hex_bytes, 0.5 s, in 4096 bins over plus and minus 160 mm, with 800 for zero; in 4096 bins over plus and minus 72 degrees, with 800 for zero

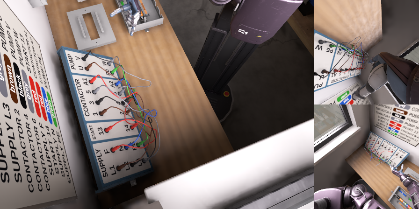R -105 667 567, -60 20 -77, 74 49 -45, 60, tips 13 -10 103, 13 89 104, 5 36 63, -8 33 56, -18 32 50. Base. Camera 958, 4 94 34, 100 -4 0

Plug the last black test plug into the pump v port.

8117FC808800800800415800800800800800800800800800800800800800800800800800800
